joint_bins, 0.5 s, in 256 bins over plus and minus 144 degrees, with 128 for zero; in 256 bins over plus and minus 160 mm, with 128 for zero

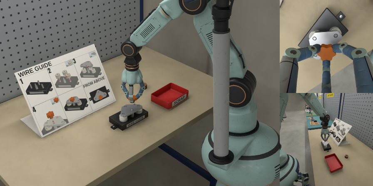R joints -16 19 114 -3 40 -167, 414 123 119, 1 0 -100, -100 -10 -1, 25, tips 0 -20 146, 18 11 145, -18 10 146. Torso joints 289. Base. Camera -558 1183 1046, 56 -64 -53, -76 -66 -1

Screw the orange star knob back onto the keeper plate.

126 129 130 127 125 130 19 128 128 128 128 128 128 128 128 128 128 128 128 128
